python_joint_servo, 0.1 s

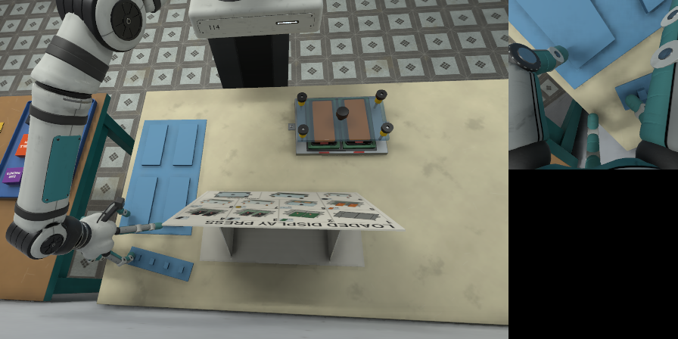R joints 28 74 49 -2 65 -23, 653 -320 27, -15 4 -99, 99 -6 -15, 101, tips 0 -59 146, 110 -36 132, 34 47 147, -34 47 147, -112 -36 130. Torso joints 780. Base. Camera 763 114 739, -39 -10 -92, -3 99 -10
arm.servo_j([0.484, 1.294, 0.857, -0.033, 1.140, -0.404])
arm.gripper.move(0.101)
arm.move_thumb(0.000, -0.059, 0.146)
arm.move_index(0.110, -0.036, 0.132)
arm.move_middle(0.034, 0.047, 0.147)
arm.move_ring(-0.034, 0.047, 0.147)
arm.move_little(-0.112, -0.036, 0.130)
torso.move(0.780)
base.move(0.000, 0.000, 0.000)

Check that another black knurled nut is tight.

arm.servo_j([0.480, 1.298, 0.853, -0.032, 1.140, -0.400])
arm.move_thumb(0.000, -0.059, 0.147)
arm.move_index(0.114, -0.037, 0.128)
arm.move_middle(0.035, 0.048, 0.147)
arm.move_little(-0.113, -0.037, 0.129)
